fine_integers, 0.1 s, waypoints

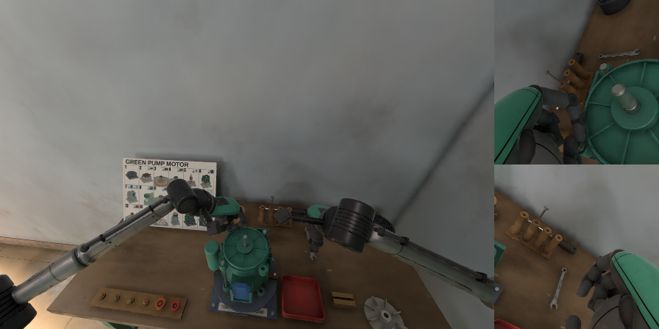R 398 -124 263, 0 -1 -100, 100 -9 0, 12, tips 17 28 106, 17 66 108, 6 43 74, -10 40 66, -21 39 60. L 438 99 214, 1 -1 -100, -71 71 -1, 0, tips 14 -46 103, 25 -51 108, 7 -45 69, -10 -41 63, -22 -40 56. Base. Camera 98 9 693, 82 9 -57, 11 -99 0
39842,-12448,26289,23098,21207,-25,1209,1712,2758,10647,1734,6616,10760,635,4319,7418,-1008,4013,6594,-2102,3944,5957,43760,9907,21407,-11994,29008,-166,0,1405,-4597,10294,2496,-5052,10813,684,-4467,6917,-953,-4088,6264,-2183,-3972,5596,0,0,0

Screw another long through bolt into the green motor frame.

39925,-12507,26228,23097,21204,-27,1232,1645,2789,10639,1712,6541,10843,633,4328,7438,-1013,4033,6497,-2155,3954,5872,43717,10129,21316,-11801,29056,-143,5,746,-3595,10618,2868,-5621,10921,680,-4468,6839,-955,-4092,6188,-2169,-3971,5598,14,-15,-2
